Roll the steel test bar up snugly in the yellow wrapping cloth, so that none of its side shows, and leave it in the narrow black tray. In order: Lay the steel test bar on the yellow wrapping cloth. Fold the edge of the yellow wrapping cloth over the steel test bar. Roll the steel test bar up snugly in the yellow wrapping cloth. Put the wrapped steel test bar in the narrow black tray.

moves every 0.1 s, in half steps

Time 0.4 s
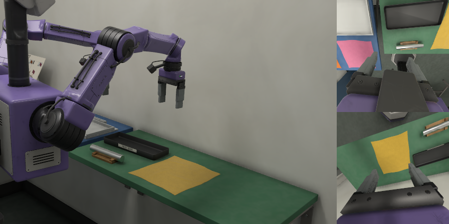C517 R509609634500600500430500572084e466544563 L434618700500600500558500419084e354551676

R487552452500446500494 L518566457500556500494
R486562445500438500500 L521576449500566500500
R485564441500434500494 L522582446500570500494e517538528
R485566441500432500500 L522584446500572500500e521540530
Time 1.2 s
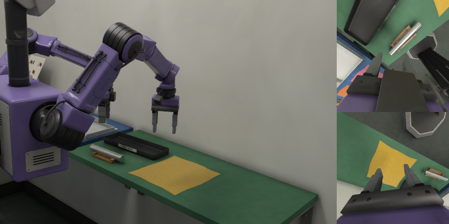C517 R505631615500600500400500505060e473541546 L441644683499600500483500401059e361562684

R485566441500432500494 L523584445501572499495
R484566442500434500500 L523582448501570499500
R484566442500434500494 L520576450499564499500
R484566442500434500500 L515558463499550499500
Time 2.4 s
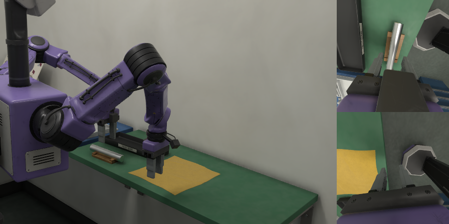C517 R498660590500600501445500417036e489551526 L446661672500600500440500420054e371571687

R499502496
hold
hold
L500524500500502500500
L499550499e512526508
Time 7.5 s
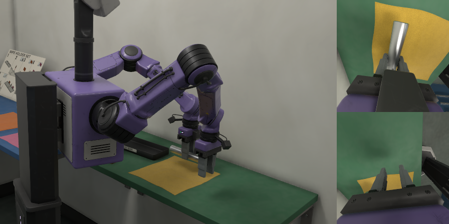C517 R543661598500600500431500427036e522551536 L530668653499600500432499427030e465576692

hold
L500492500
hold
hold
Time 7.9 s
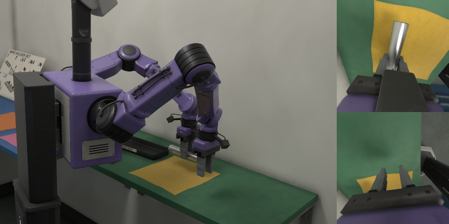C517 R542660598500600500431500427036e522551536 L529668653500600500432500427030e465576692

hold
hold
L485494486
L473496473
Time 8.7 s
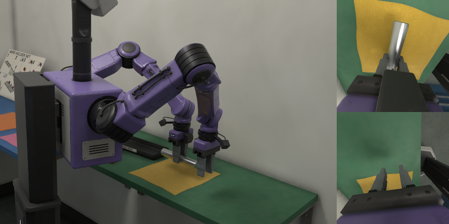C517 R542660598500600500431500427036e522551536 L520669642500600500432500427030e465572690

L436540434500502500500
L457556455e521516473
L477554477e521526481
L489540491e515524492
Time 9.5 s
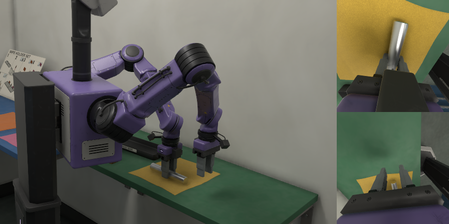C517 R542660598500600500431500427036e522551536 L511680633500600500431500427030e469574685

hold
L499502501500500500515
hold
L499500501
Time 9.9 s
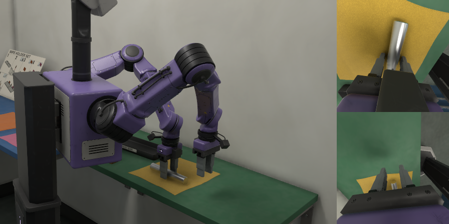C517 R542660598500600500431500427036e522551536 L511681633500600500431500427045e469574685

L500494500
L500474500
R496502501 L496452498
R473510508 L476440500
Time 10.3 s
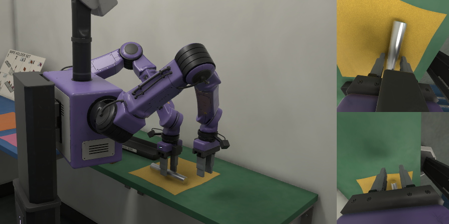C517 R542661598500600500431500427036e522551536 L511676633500600500431500427045e468572685

R445522517 L450444501500500500495
R419536526 L422468505e462456523
R400544532 L402494507500500500497e465464521
R390550536 L392514508e471472515
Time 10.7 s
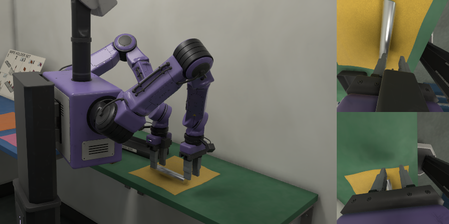C517 R529666602501600500431501427036e521549545 L498671634501600500431500427037e462565688

R392552535 L393526506e480476507
R409562527 L415540503e496492498
R432568520 L442550504e512508489
R460562512 L469548501e519518488
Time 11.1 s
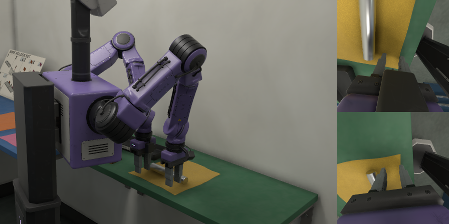C517 R514677606501600500431500427036e519549563 L485678634501600500431500427037e460562688

R483546507 L487538501
R496526501
L500510500
L500502500500500500497
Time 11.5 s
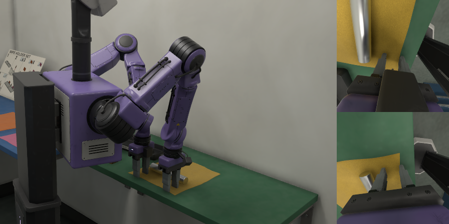C517 R513681607500600500431501428035e518551570 L484681634500600500431500427037e462564687

hold
hold
hold
hold
R500504500500500500493 L501504501500500500494
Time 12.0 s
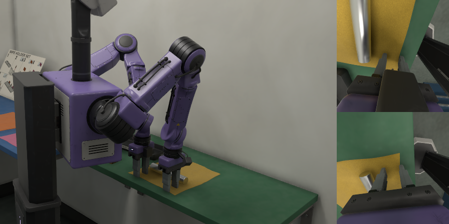C517 R513681607500600500431501427035e519551570 L484681634500600500431500427034e462564687

R501504501500500500490 L501504501500500500490
R503504503500500500490 L503504503500500500493
R507504505500500500490 L504504504500500500490
L507504505
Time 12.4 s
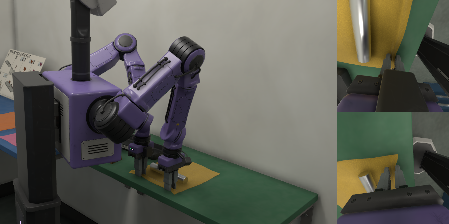C517 R513681607500600500431500428016e519551570 L484681634500600500431500427015e462565688

R507504505500500500492 L507504505500500500494
R507504505 L507504505
R505504503500500500495 L505504506501500499495
R505504503
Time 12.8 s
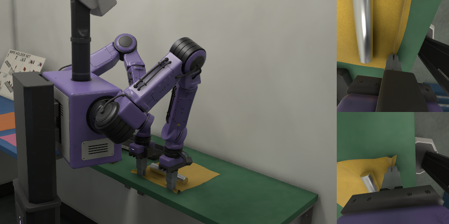C517 R513681608500600500431500428002e519551569 L484681635500600500431500427002e462565688

R504504504 L504504504
hold
hold
hold
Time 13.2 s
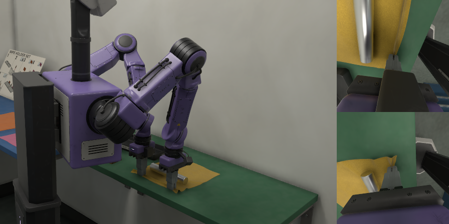C517 R514681608500600500431500428002e519552569 L485681635501600500431500427002e462565688

hold
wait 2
R507488502 L507488502
R511470503 L511470503
R519452512 L518450511500500500490
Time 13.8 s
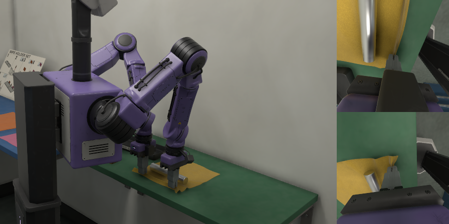C517 R515679608500600500431500428002e519551568 L486679636501600500431501427002e461564688

R524442521 L524440521e463482533
R533444535 L533444535
R540454545 L543454545
R545472548 L545474551
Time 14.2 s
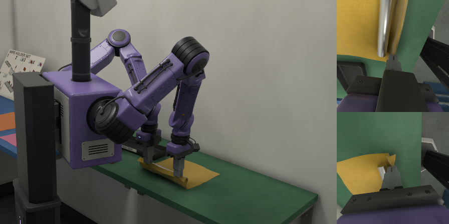C517 R520670614500600500431500428002e520550560 L491669641501600500431501427002e455561694

R544490547 L545490548
R537506539 L537506539
R531514532 L531514532
R525518526 L527518527
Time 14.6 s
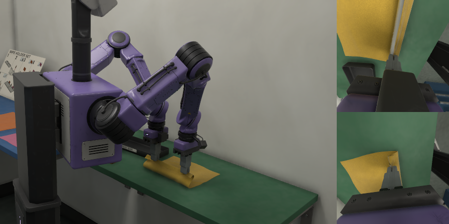C517 R526670620500600500431500428002e523553563 L498670648500600500431500427002e454563697

R521518521501500499512 L521518524500500500512e506522513
R513512515e511516509
L507506507
hold
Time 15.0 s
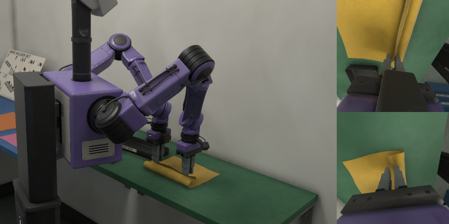C517 R529672623500600500431500427014e525556565 L500672650500600500431500427014e454566699

R503500503500500500500 L501500501
R509500510 L508502509
R519504521 L517504519
R524508527 L527508527
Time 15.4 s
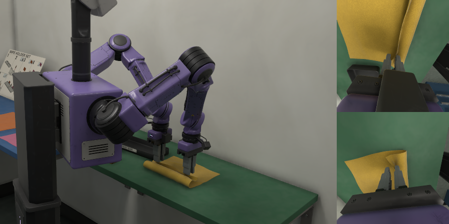C517 R530673625500600500431500428014e526557566 L501673652500600500431500427014e454566699

R528510529 L528508529
R521494521 L521496521
R509478508 L508478509
R485472484 L485472484
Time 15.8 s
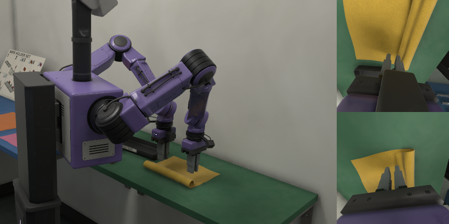C517 R534671628500600500431500427014e526559567 L505671655500600500431500427014e454567700

R460476461500500500497 L460476458500500500497e492476491
R434488441500500500500 L443488433500500500497e504474475
R420498432 L437498417e515476463
R418518434 L441516416e528484451
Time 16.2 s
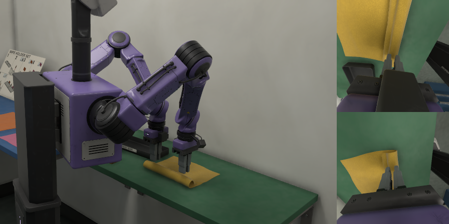C517 R523670619500600501431501427011e523553563 L496669644501600500431500427011e454563697

R427536445 L449536425e540498449
R450554464 L466554450e542514457
R474560483 L483562475e539526471
R490548495500500500503 L495548491500500500503e526524485
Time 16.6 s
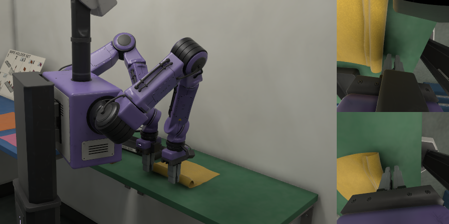C517 R515678613500600500431500427011e520551567 L491678636500600500432500427011e461564689

Le513514494
R500508500500500500496 L499508499500500500496
hold
hold
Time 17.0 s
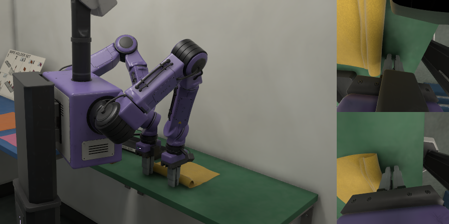C517 R515680613500600500431500428010e520553570 L490680636500600500431500427010e462566689

L501500501
hold
hold
hold
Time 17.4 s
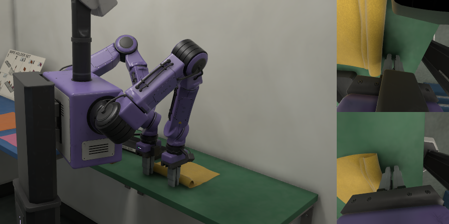C517 R515680613500600500431500428010e520553570 L491680636500600500432500427010e462566689

R509500510 L509500510
R520498522 L521498521
R529488533 L531488532
R533474535 L533474535
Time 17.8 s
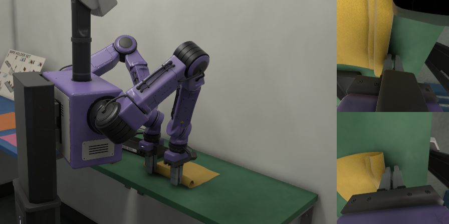C517 R518679616500600500431500428010e521554570 L494679640500600500432500427010e461566690

R536468538 L535468536
R537468539 L537468539
R540476542 L540476542
R543484545 L543484545e486512529
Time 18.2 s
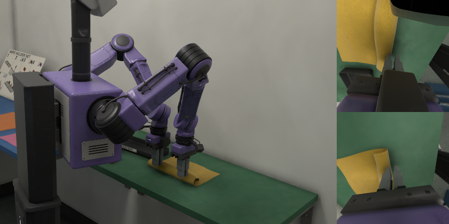C517 R525674623500600500431500428010e523555568 L500674646500600500431500427010e458566695

R544492547 L544492547
R544498547e518530514 L544496547
R544500547e516532515 L545500548
R541498544e515530516 L543498545
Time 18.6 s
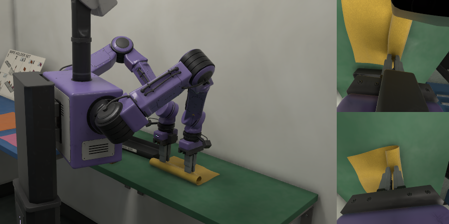C517 R532673631500600500431500427010e526560569 L507673654500600500431500427010e457569698

R532494533 L531494534
R517490517 L516490518
R491482490 L491482490
R467480465 L468480464
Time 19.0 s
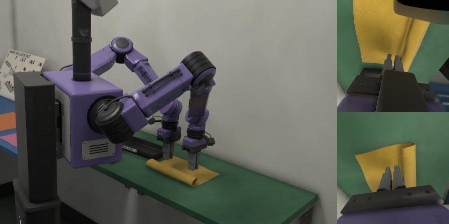C517 R534671633500600500431500428010e527562570 L510671656500600500432500427010e456569700

R451498447 L449498446
R448522444 L445522444e511490479
R461548459 L460548461e522512483
R481558482 L481558482e525526489
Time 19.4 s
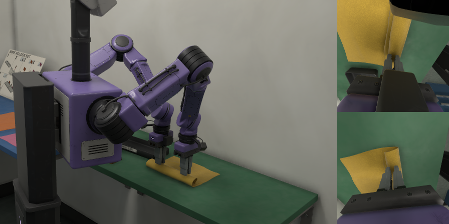C517 R527674625501600501431501428010e525557568 L502674648500600501431501427010e457567696

R503546503 L504546504
R517542517 L516542521
R528530529 L528530531
R511508506499500501500 L511508506499500501500
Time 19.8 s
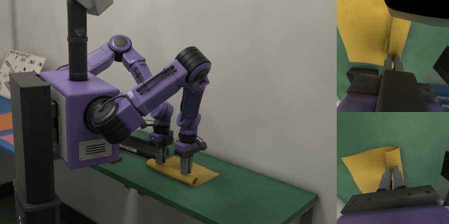C517 R528674626501600501431501428010e525559569 L503674649502600501431502427010e458568697

hold
R499510493
hold
hold
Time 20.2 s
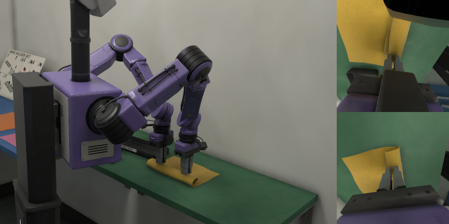C517 R527674626501600501431502428010e524557568 L503674648502600501432502427010e457566696

hold
hold
hold
hold
hold
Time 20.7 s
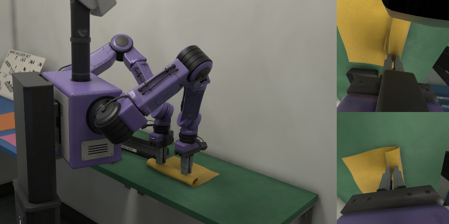C517 R528674626501600501431502428010e524557568 L503674648502600500432502427010e457566696

hold
hold
hold
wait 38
R501496499500500503520 L501494501500500503540
